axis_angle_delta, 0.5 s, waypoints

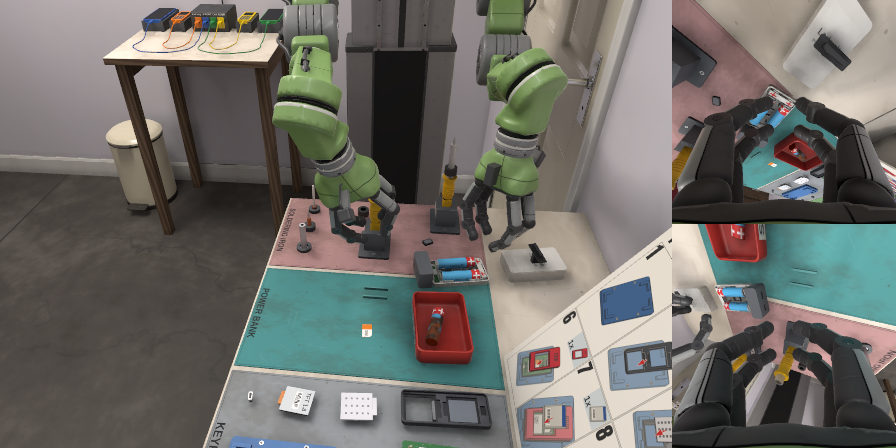R 580 -66 932, -23 34 -91, 3 -94 -35, 20, tips 18 -18 147, 18 18 146, -18 18 146, -18 -18 146. L 560 130 900, 14 -10 -99, 75 66 4, 24, tips 18 20 147, 18 -20 147, -18 -20 146, -18 20 146. Base. Camera 1243 -68 1440, -79 -7 -61, -6 100 -3

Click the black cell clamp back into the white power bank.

right position: 0.0 0.0 0.0; gripper: 2.0; thumb: 0.0 0.0 0.0; index: 0.0 0.0 0.0; middle: 0.0 0.0 0.0; ring: 0.0 -0.1 0.0
left position: 0.6 5.4 1.0; rotation: -0.12 -0.16 0.98 38.1; gripper: 2.4; thumb: 0.0 0.0 0.0; index: 0.0 -0.1 -0.1; middle: 0.0 0.0 0.0; ring: 0.0 0.0 0.0
base: 0.0 0.0 0.0
